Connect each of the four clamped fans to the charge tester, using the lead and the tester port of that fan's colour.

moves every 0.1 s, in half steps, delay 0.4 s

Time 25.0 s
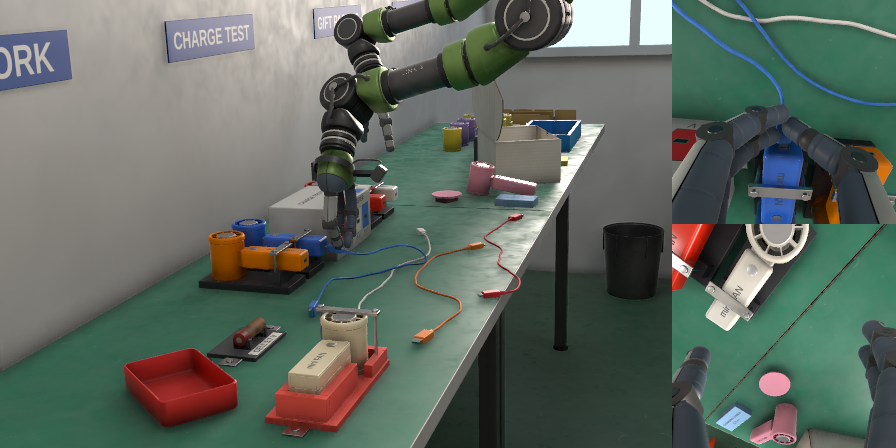C514 R517574746500600500459500591126t500425646i512574647m488574647e583487725 L497597625501600500465500406000t500507644i512496645m488490646e576508606

hold
Lt500498499i500499500m500504499
Lt500499500i500498501m500503499
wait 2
L497498501
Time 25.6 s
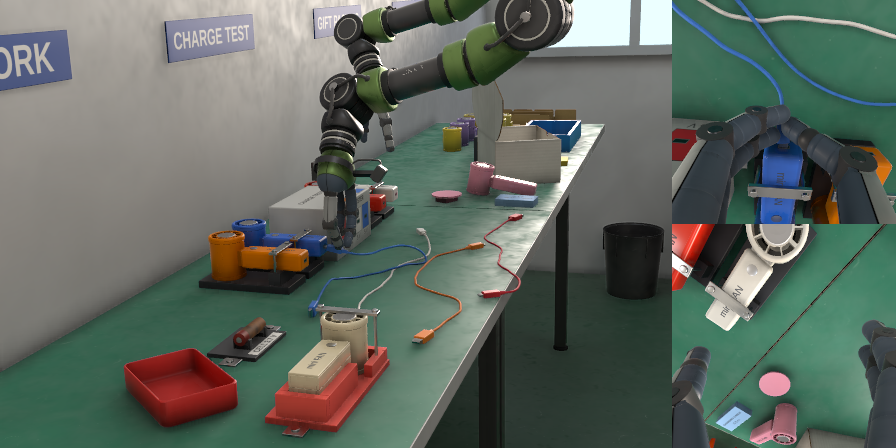C514 R518574746500600500459500591126t500425646i512574647m488574647e583487725 L497597625501600500465501407000t500507644i512496645m488490646e576508606

L492498503t500498499i500502500m500504499
L488496506
L487496505m500505499
L487496505t500498499m500504499
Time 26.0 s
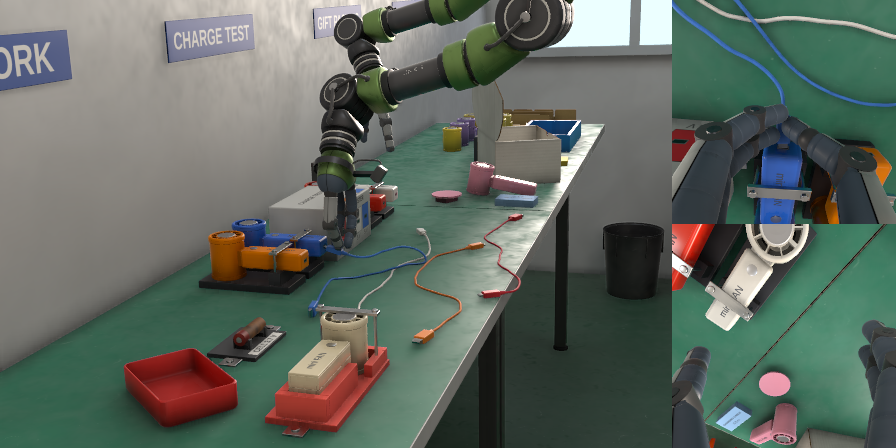C514 R517574746500600500459500591126t500425646i512574647m488574647e583487725 L497597624501600500465500407000t500507644i512495645m488490646e576508606

L488498503t500497499i500502499m500503499
L489498504t500496499i500503499m500503499
Lt500495498i500504498
L503498499500500500500t500495498i500505498m500504498
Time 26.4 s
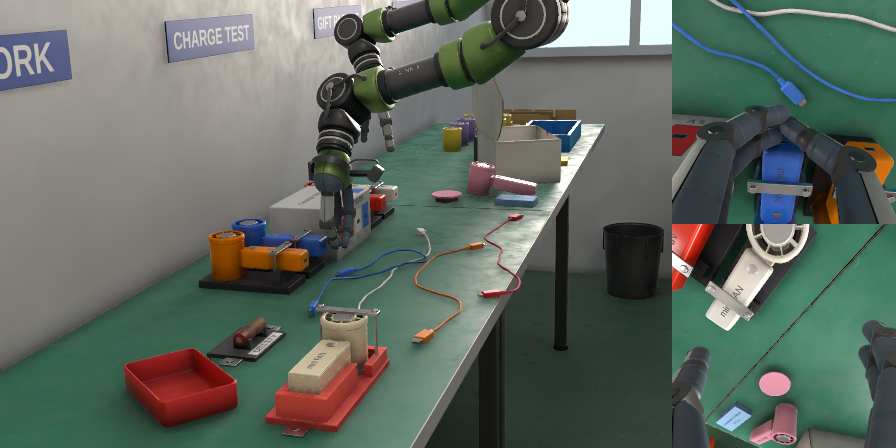C514 R518574745500600500459500591126t500425646i512574647m488574647e583487725 L496596625501600500465500406000t500506644i512496646m488493646e574507607

Lt500494498m500505498
Lt500494497i500506498m500506498
Lt500493497i500507498m500506498
Li500507497m500507498
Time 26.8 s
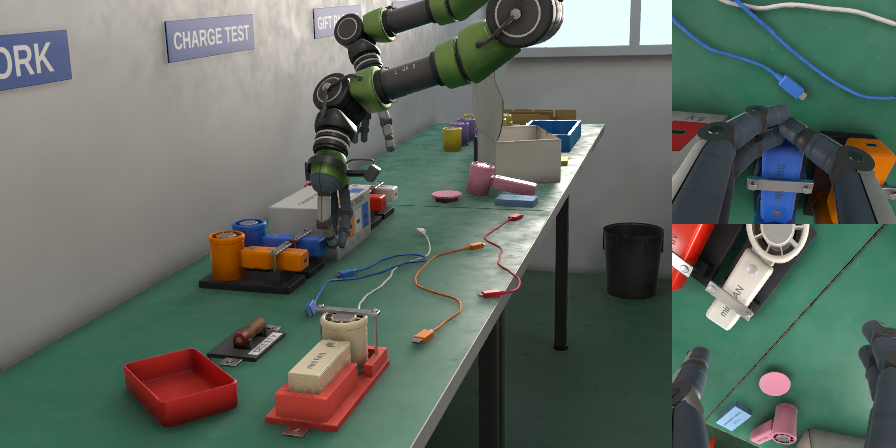C514 R518574745500600500459500591126t500425646i512574647m488574647e583487725 L495597625501600500464500407000t500504644i512496646m488494645e572506607

Lt500497499i500504498m500503499
Lt500501501i500501500m500500501
Lm500499500
Lm500501500
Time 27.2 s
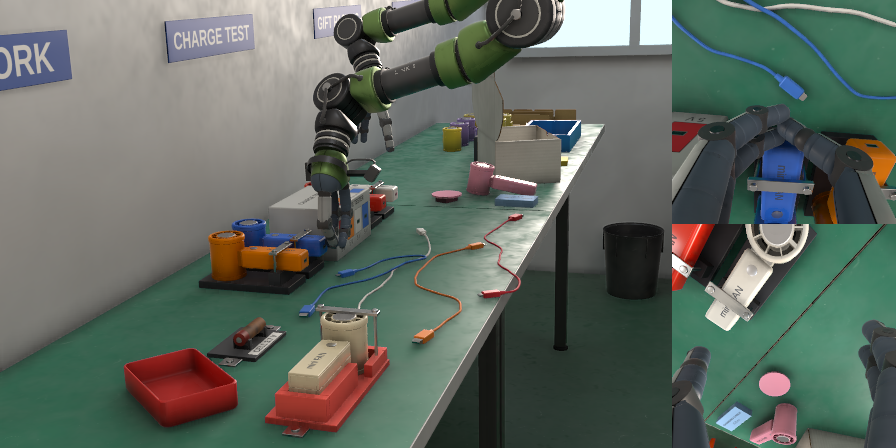C514 R517575746500600500459500591126t500425646i512574647m488574647e583487725 L495597625502600500464500407000t500503643i512496646m488495645e573507607

hold
hold
Lt500499499i500502499
hold
hold
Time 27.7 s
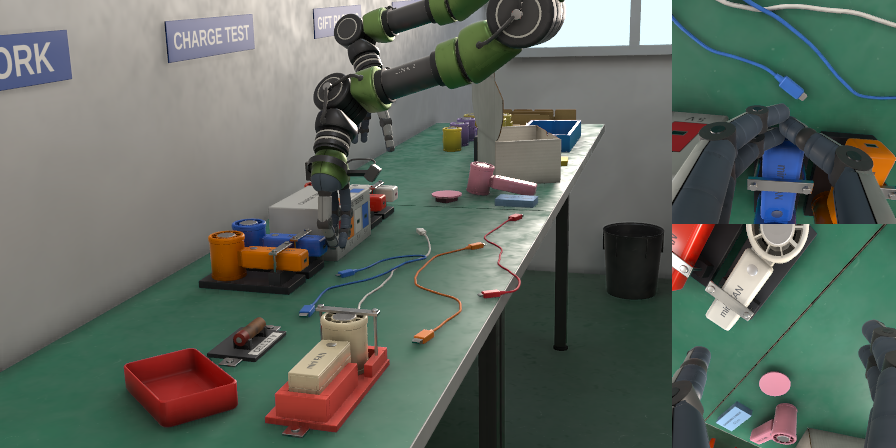C514 R517574745500600500459500591126t500425646i512574647m488574647e583487725 L495597625501600500464500407000t500505645i512496646m488494646e573507607

R512500488503492504500t500506500i500494500m500494500 L503500499t500499500
R521504479505482509500t500512500i500488500m500488500 Lt500504501i500496500m500496500
R530506470507470512500t500511500i500489500m500489500 L505500498t500512501i500488500m500489500
R533506467509462513500t500511499i500490499m500490499 L508500497t500515501i500485501m500486501
R533506467511458514500t500511499i500489499m500489499 Lm500486501
R533508469513456515500t500511500i500489500m500489500 L508498497i500493500
R531508468513456515500t500512500i500488500m500488500 L508496497t500503500m500497500
